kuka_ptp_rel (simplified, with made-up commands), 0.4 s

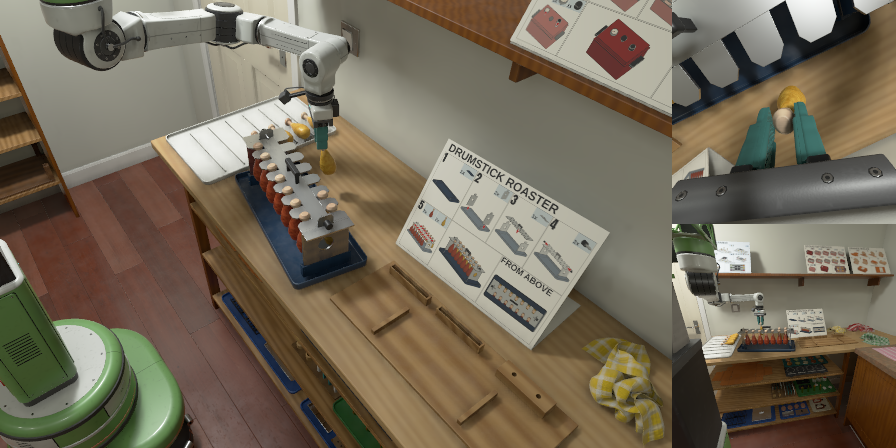R joints -16 77 89 90 -77 -91 -45, 754 -257 1084, 1 0 -100, 48 88 0, 23. Torso joints 594. Base. Camera 31 -1208 1905, 46 57 -68, 78 -63 0

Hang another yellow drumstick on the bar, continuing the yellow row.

PTP_REL {A1 13.20, A2 -0.82, A3 -2.04, A4 -8.06, A5 0.82, A6 0.05, A7 -17.72}
GRIP(17.2)
SET_torso({t1 -1.0})
